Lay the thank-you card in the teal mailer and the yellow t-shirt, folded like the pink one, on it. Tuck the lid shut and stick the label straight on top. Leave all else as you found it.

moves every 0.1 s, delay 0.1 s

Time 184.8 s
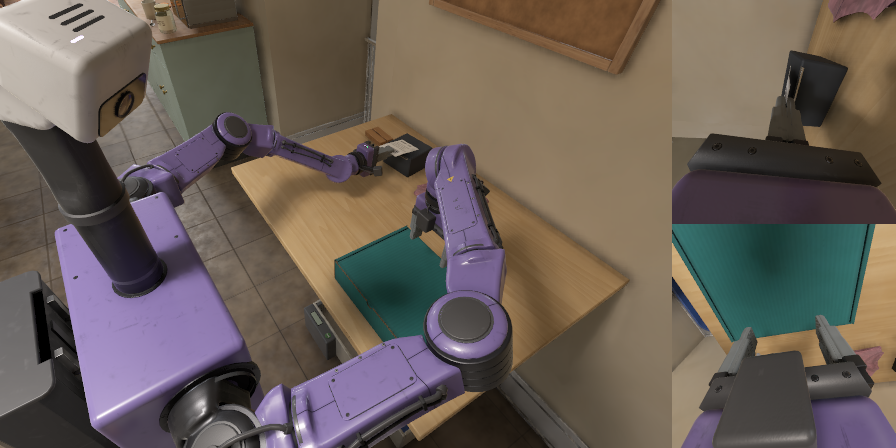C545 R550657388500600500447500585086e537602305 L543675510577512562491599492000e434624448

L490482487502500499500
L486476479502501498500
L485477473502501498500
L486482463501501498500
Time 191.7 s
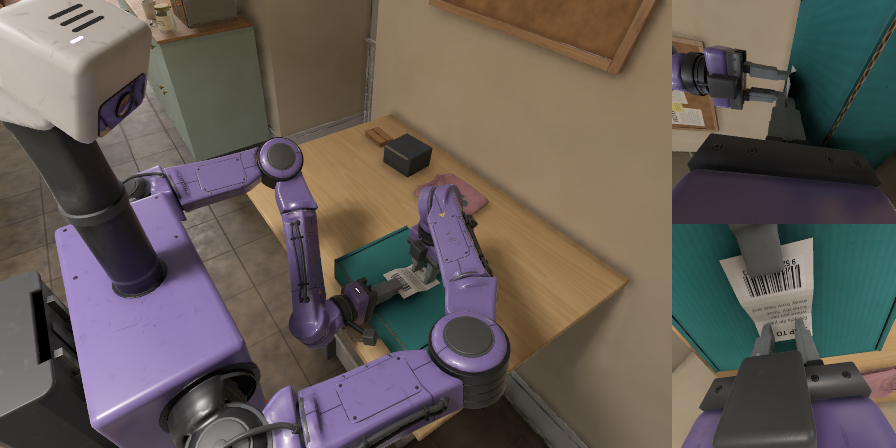C545 R550679387500600500448500585032e540613305 L534674378585511552491599495000e469619415

hold
hold
L500500500
L497500498
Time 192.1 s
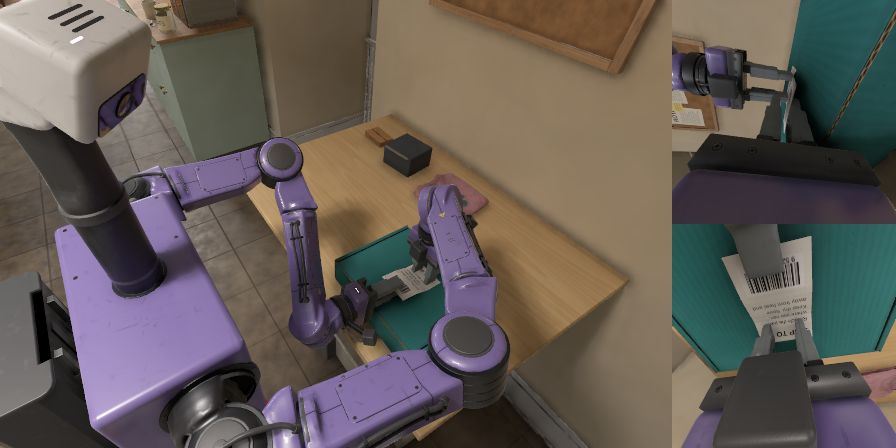C545 R550679387500600500448500585032e540613305 L534674377585511552491599495013e469619414

L493499496
L489499493
L487498492
L484498490
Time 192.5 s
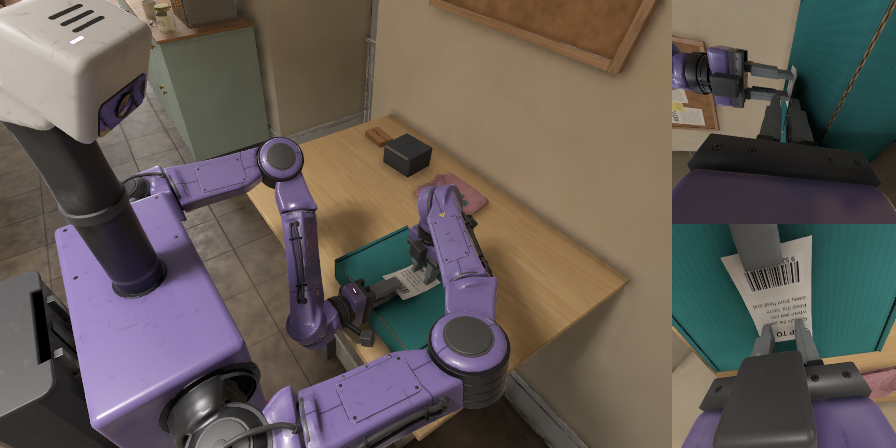C545 R550679387500600500448500585032e540613305 L532674377585510552491599495013e470618413

L482498490
L480496490
L479496491e504490487
L484496494
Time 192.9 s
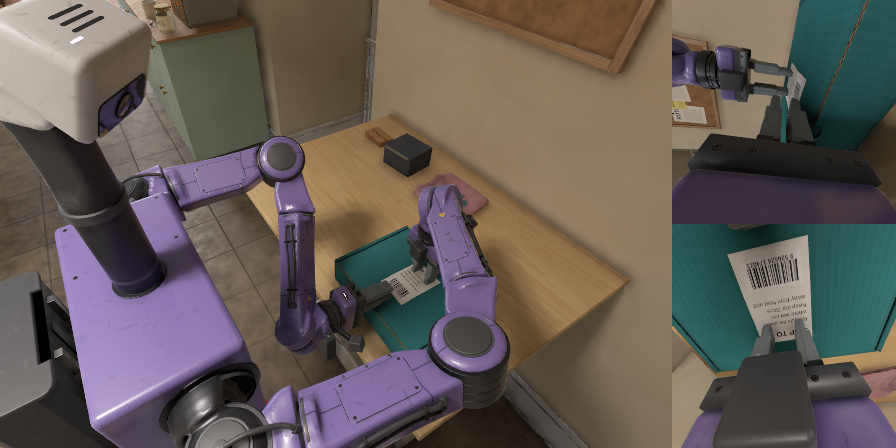C545 R550679387500600500448500585032e540613305 L527673373585511552491599495013e471615410

hold
hold
hold
hold
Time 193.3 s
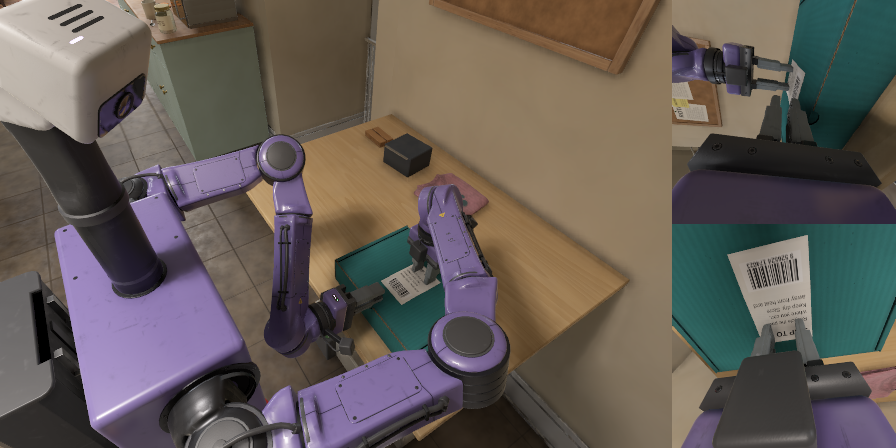C545 R550679387500600500448500585032e540613305 L523672372585511552491599495013e471613408

R500500500
R500497499
R497495498
R493493495
R485494490
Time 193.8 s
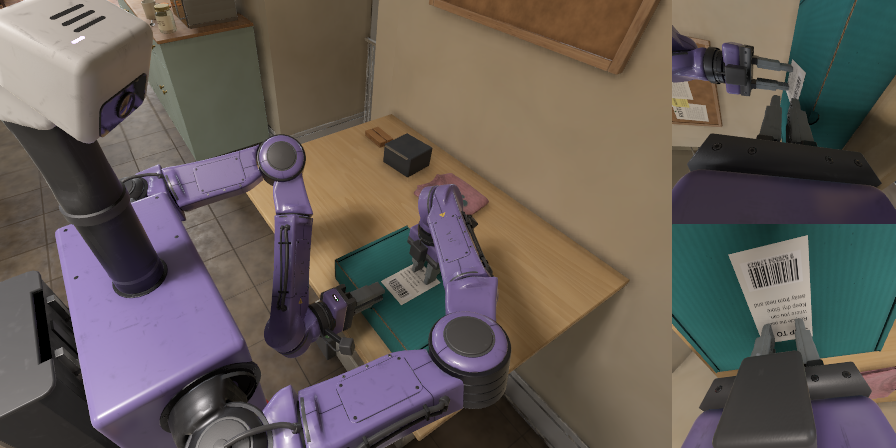C545 R550679387500600500448500585032e540613304 L523672372585511552491599495013e471613408

R479497486
R478501487
R483504489
R489505494
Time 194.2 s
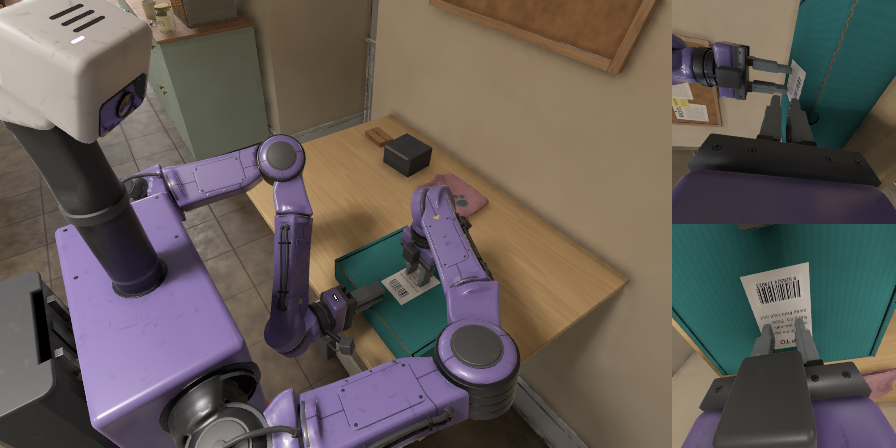C545 R544678384500600501448500585032e541612300 L523672372585511552491599495013e471613408

R495505497 L500500500
R498505499
R499505500
hold
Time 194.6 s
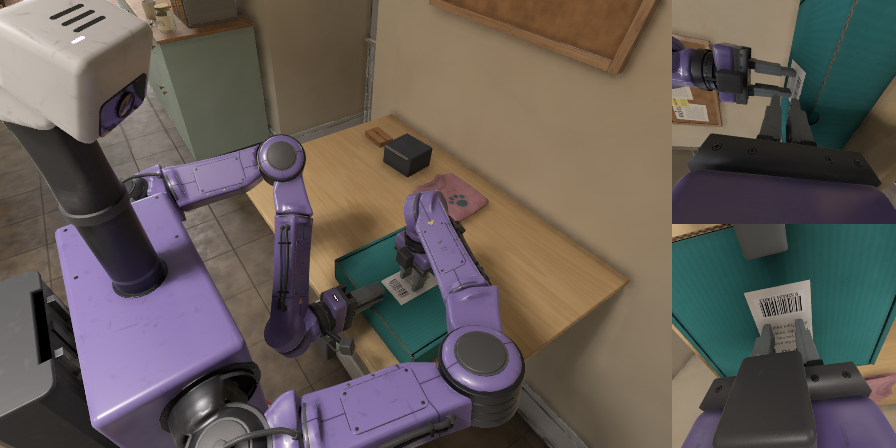C545 R542679382500600500448500585032e541612299 L523672372585511552491599495013e471613408

hold
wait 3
R500500500
R499497499
R496495498
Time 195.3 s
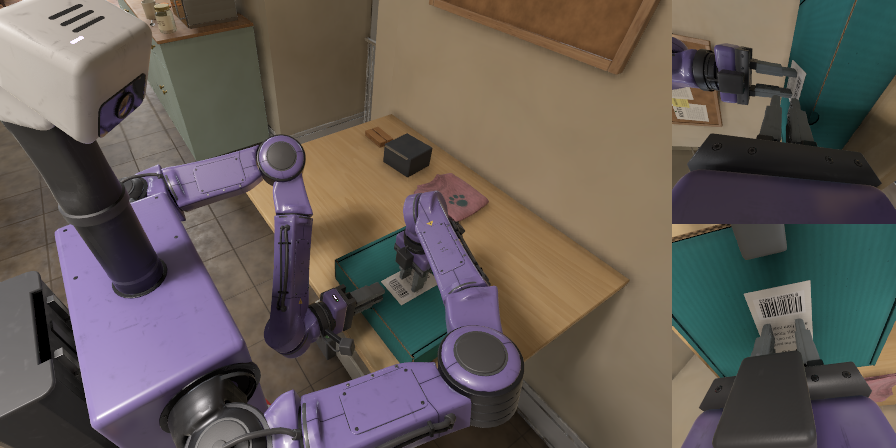C545 R542679382500600500448500585032e541612299 L523672372585511552491599495013e472613408

R492493495
R484495490
R478497486
R479501487
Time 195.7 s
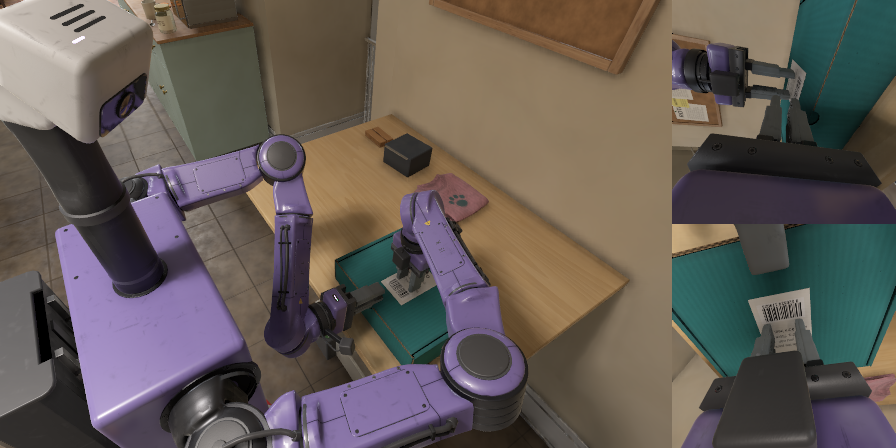C545 R539678381500600500448500585032e542611298 L523672372585511552491599495013e471613408

R483503490
R490505494
R495506497
R498506499
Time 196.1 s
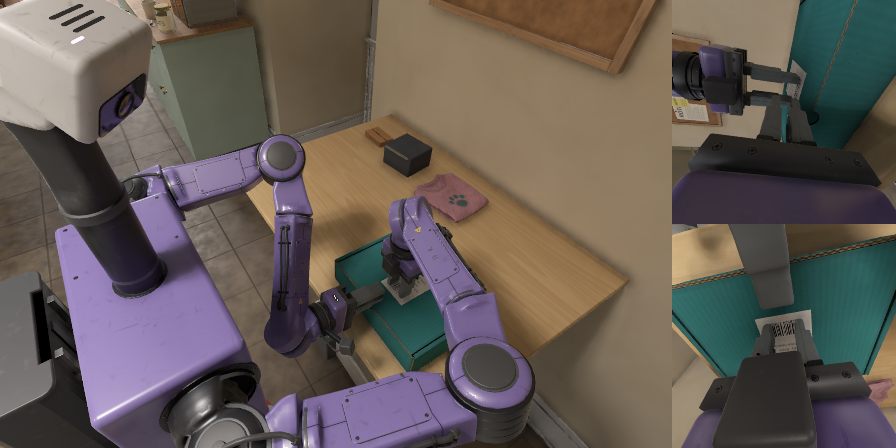C545 R534679378500600501448500585032e542611295 L523672372585511552491599495013e471613408

R499505500
hold
hold
R500503500
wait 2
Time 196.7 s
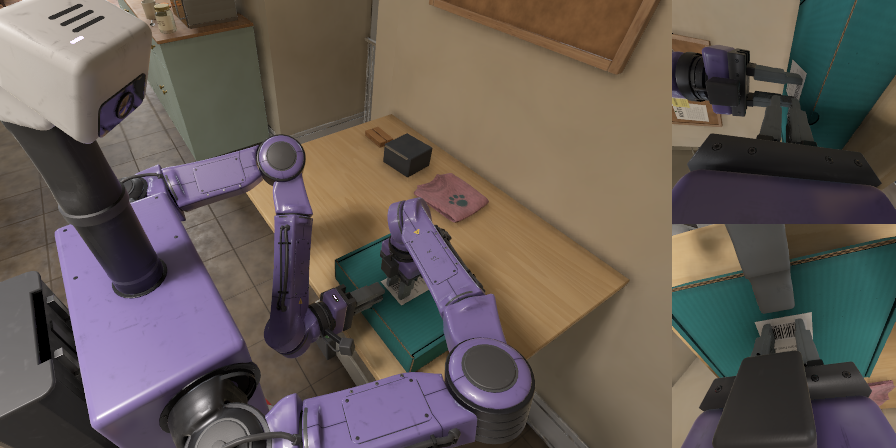C545 R534680377500600500448500585032e542612295 L523672372585511552491599495013e472613408

R500492500 L497493507
R501482501500500501504 L494486515500500500504
R503472502 L493482526
R505467503500500500513 L491482533500500500509
R508466505 L492484544
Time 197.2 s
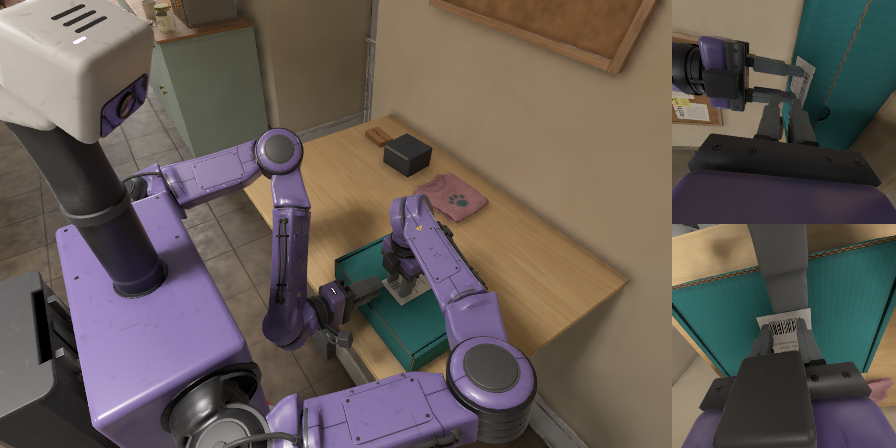C545 R534676378500600500448500585036e542610295 L522669375585511552491599495017e470610411

R510466506499500500509 L492486552499500500509
R513467507 L493488559
R514466508500500500509 L493489562499500501509e447498558
R514466508 L493490562
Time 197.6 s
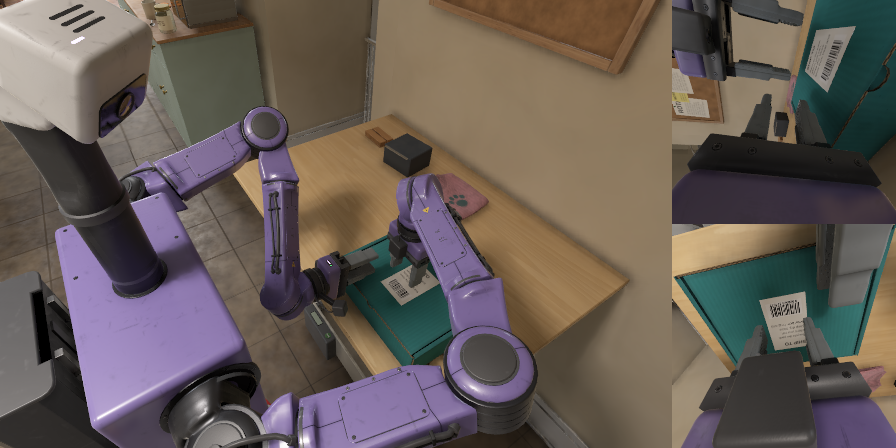C545 R537665379500600500448500585054e541605296 L519665390585511552491599494035e460606426

R514465508500500500508 L494490562500500501511
R515467508 L495490562
R516468508500500500508 L497491563500500501513
R515469508 L498492563
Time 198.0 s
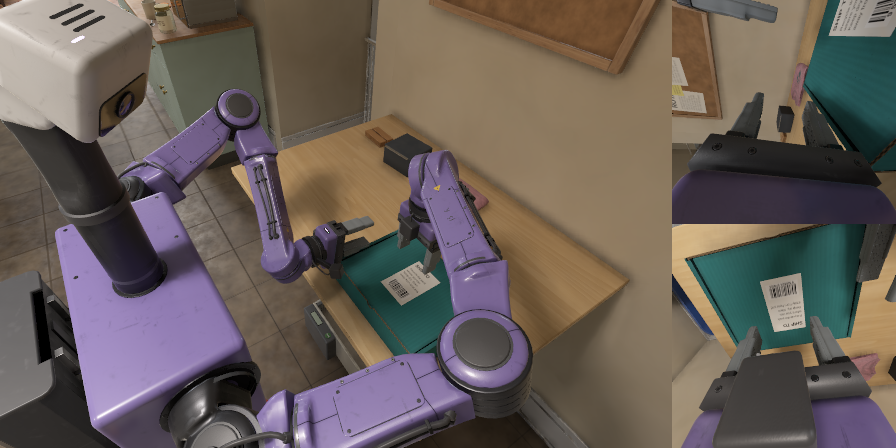C545 R541655382500600500448500585071e539600298 L518661409585512552490599494055e442606442

R515470508500500500508 L500493564499500501513
R515471508 L501493563
R516471508500500500507 L501494564499500501513
R516471508 L501494563
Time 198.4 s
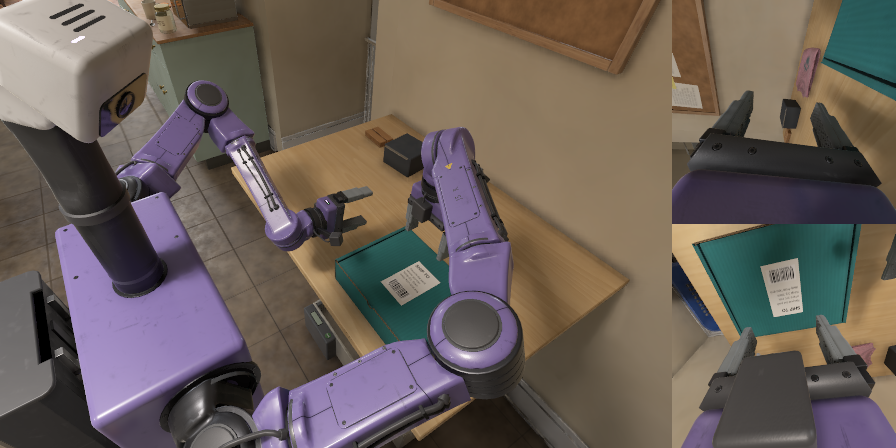C545 R546646384500600500448500585087e536595301 L518659429585513552489599493081e422605451

R515472507 L501494560e454508507
R510480505 L501496544e469507504
R506488503 L500498526
hold
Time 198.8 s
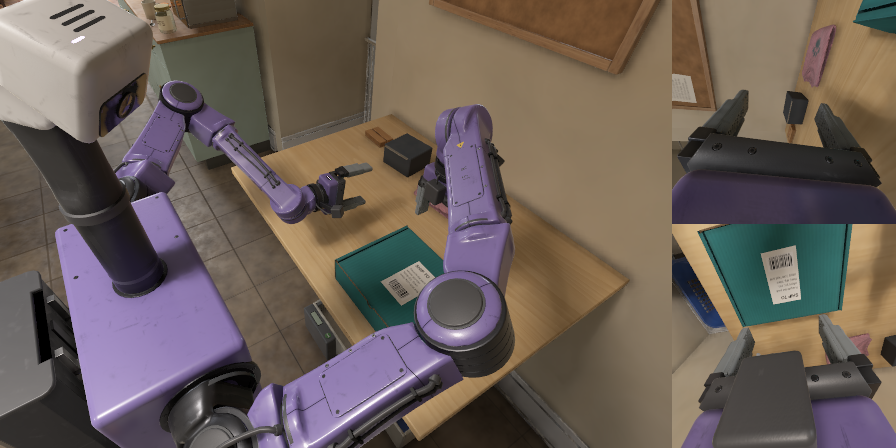C545 R551637386499600500448500585094e533592305 L518657447585514552488599493094e408607453

hold
hold
hold
hold
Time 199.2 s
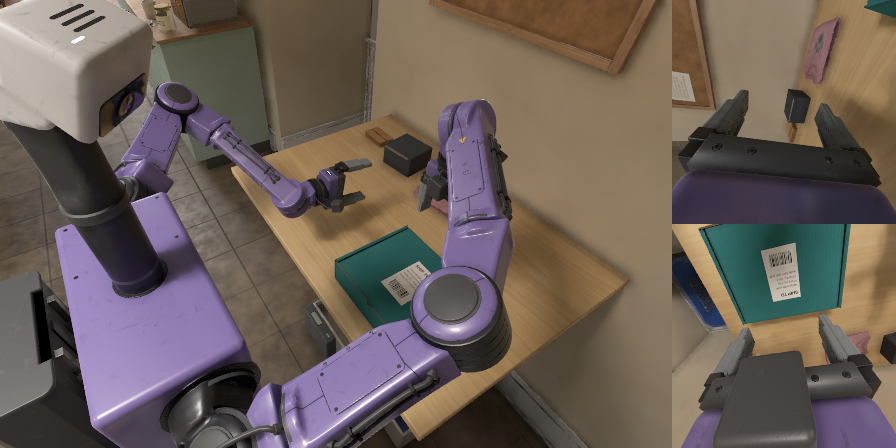C545 R552636387500600500448500585094e533591306 L518657450585514551488599493094e406608454

hold
hold
hold
hold
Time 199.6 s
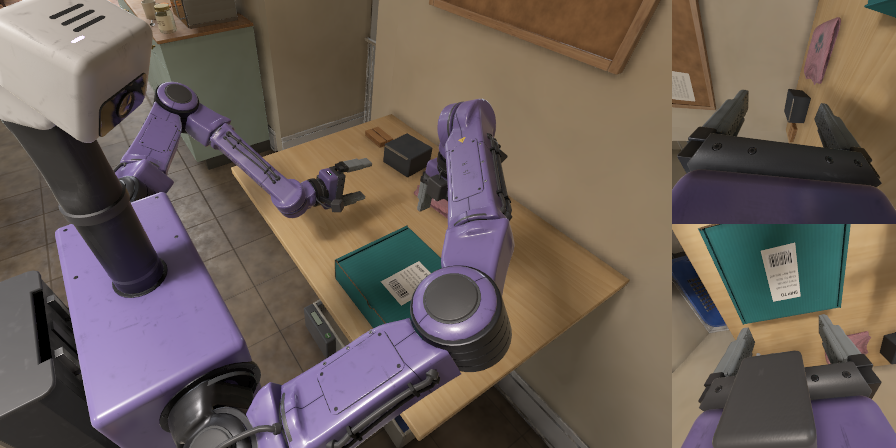C545 R551636387500600500448500585094e533591306 L518657450585514551488599493094e406608454

hold
hold
hold
hold
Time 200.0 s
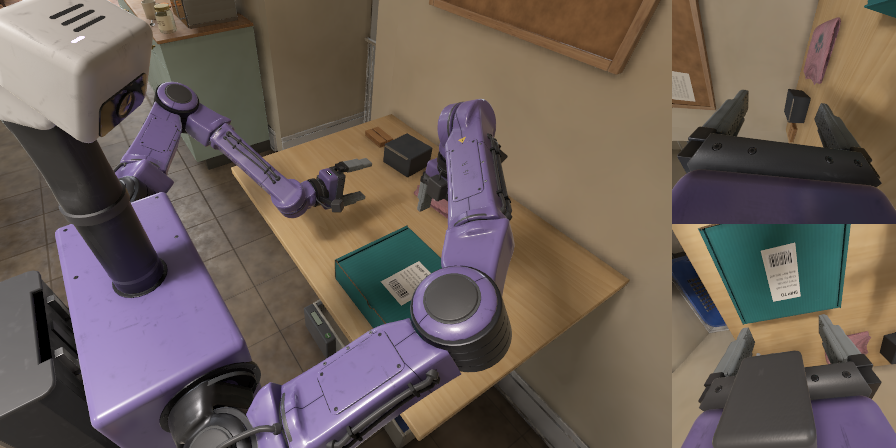C545 R551636387500600500448500585094e533591306 L518657450585514551488599493094e406608454

hold
hold
hold
hold
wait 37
done
